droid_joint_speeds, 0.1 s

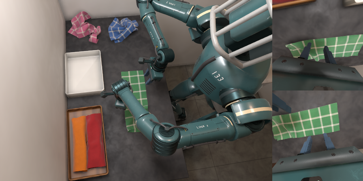R joints 89 39 -104 140 62 -86 105, 319 -115 100, 29 0 -96, 0 -100 0, 40. L joints 97 8 -116 82 -72 67 46, 449 -7 67, -10 -4 -99, -36 -93 7, 43. Torso joints 323. Camera 511 372 1063, -12 -40 -91, -99 15 6

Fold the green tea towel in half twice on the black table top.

[-0.17, -0.33, -0.08, -0.11, -0.27, -0.07, 0.25, 0.64, 0.01, -0.17, -0.10, 0.03, -0.14, -0.15, 0.60, 0.61, 0.000]
